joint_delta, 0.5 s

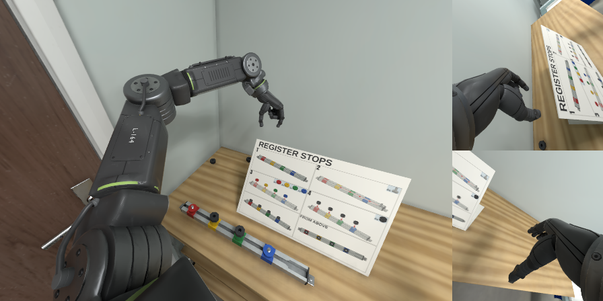R joints 155 74 -126 125 -89 78 -132, 436 -296 312, 0 0 -100, 100 0 0, 81, tips 13 -10 103, 18 89 104, 3 90 105, -11 90 102, -24 88 86. L joints 130 52 -123 72 134 -68 -37, 578 308 317, -1 -1 -100, -65 76 0, 30, tips 12 -10 105, 12 -68 105, 5 -36 62, -9 -34 56, -18 -33 50. Torso joints 681. Base. Camera 115 63 549, 58 59 -57, 71 -70 0

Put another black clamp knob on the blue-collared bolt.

R500500500500501500500500 L442485473377365594723501t500499500i500500500m500500499r500500499l500500500 B500500500
